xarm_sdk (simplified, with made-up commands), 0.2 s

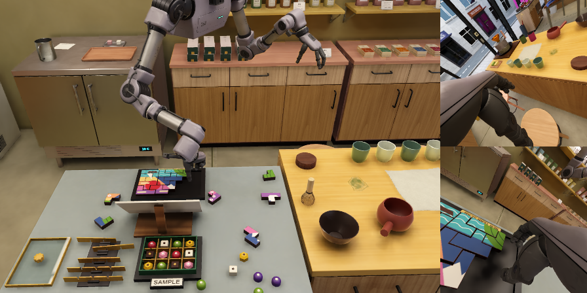R 258 -409 50, -1 0 -100, -42 91 0, 55, tips 15 12 124, 24 82 125, 5 82 125, -11 40 66, -27 38 59. L 419 321 311, 0 0 -100, -100 0 0, 96, tips 15 12 123, 26 -105 124, 5 -106 125, -16 -106 122, -40 -102 103. Base. Camera 995 -1250 953, -47 67 -57, 82 57 -1
right.set_servo_cartesian([258.5, -408.5, 50.0, 179.9, -0.4, -155.3])
right.set_gripper_position(485)
right.move_thumb(14.9, 12.0, 124.3)
right.move_index(23.6, 81.6, 125.0)
right.move_middle(5.0, 82.0, 125.2)
right.move_ring(-11.3, 40.4, 65.7)
right.move_little(-27.1, 37.7, 59.4)
left.set_servo_cartesian([418.7, 320.7, 310.7, 179.9, 0.3, -89.8])
left.set_gripper_position(850)
left.move_thumb(15.0, 12.0, 123.1)
left.move_index(25.9, -105.4, 124.4)
left.move_middle(5.0, -106.2, 125.3)
left.move_ring(-16.1, -106.3, 121.7)
left.move_little(-39.7, -102.0, 103.2)
base.move(0.0, 0.0, 0.0)

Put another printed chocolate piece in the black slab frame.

right.set_servo_cartesian([314.1, -424.0, 49.9, 180.1, 0.1, -169.0])
right.set_gripper_position(488)
right.move_thumb(15.0, 12.5, 124.3)
right.move_index(23.5, 81.2, 125.0)
right.move_middle(5.0, 82.2, 125.2)
right.move_ring(-11.6, 40.4, 65.1)
right.move_little(-27.4, 37.6, 59.0)
left.set_servo_cartesian([419.0, 320.8, 310.9, 179.9, 0.2, -89.8])
base.move(0.1, -0.1, 0.0)
